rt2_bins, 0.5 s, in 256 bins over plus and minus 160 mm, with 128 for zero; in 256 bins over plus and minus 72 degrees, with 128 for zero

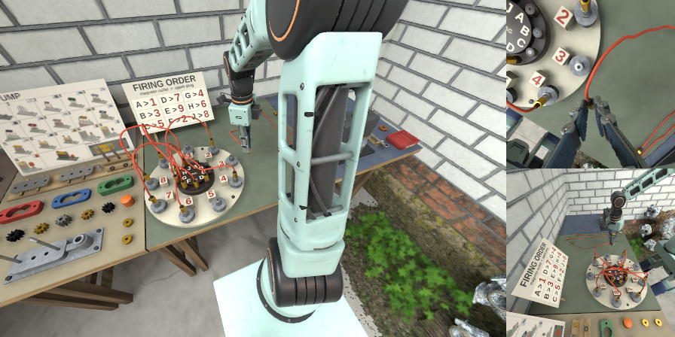R 469 -67 126, -2 -4 -100, 80 -61 1, 14. Base. Camera -9 105 588, 60 -25 -76, -38 -92 0

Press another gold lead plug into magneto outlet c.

0 117 193 136 163 104 156 255 128 128 128
